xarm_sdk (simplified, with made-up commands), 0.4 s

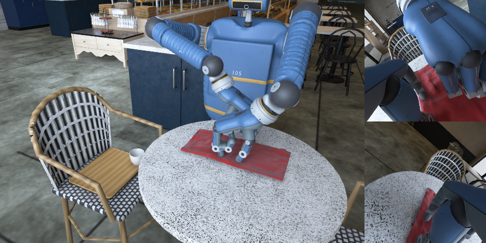R 649 171 783, 10 0 -99, 1 100 0, 25, tips 27 39 198, 28 110 200, 11 70 120, -19 65 106. L 787 169 784, 0 -1 -100, 1 100 -1, 25, tips 26 -39 198, 28 -110 200, 11 -70 120, -18 -65 107. Camera 1571 354 1345, -79 -39 -48, -45 90 1
right.set_servo_cartesian([648.8, 170.9, 782.9, 179.9, 5.9, 179.4])
right.set_gripper_position(139)
right.move_thumb(26.6, 39.2, 198.3)
right.move_index(27.7, 110.3, 199.7)
right.move_middle(10.8, 70.0, 119.5)
right.move_ring(-18.5, 64.5, 106.3)
left.set_servo_cartesian([787.2, 169.0, 784.5, -179.4, 0.2, 179.7])
left.set_gripper_position(139)
left.move_thumb(26.3, -39.0, 197.6)
left.move_index(27.5, -110.4, 199.7)
left.move_middle(10.7, -69.9, 119.7)
left.move_ring(-18.4, -64.6, 106.7)

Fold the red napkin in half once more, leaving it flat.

right.set_servo_cartesian([648.1, 170.8, 770.9, 179.8, 6.0, 179.3])
right.set_gripper_position(140)
right.move_thumb(26.8, 38.6, 198.2)
right.move_index(27.5, 110.5, 199.7)
right.move_middle(10.7, 69.9, 119.3)
left.set_servo_cartesian([786.5, 169.0, 772.0, -179.4, 0.2, 179.7])
left.set_gripper_position(142)
left.move_thumb(26.6, -39.4, 197.7)
left.move_index(27.0, -111.3, 199.9)
left.move_middle(10.4, -70.2, 120.0)
left.move_ring(-18.4, -64.6, 106.8)
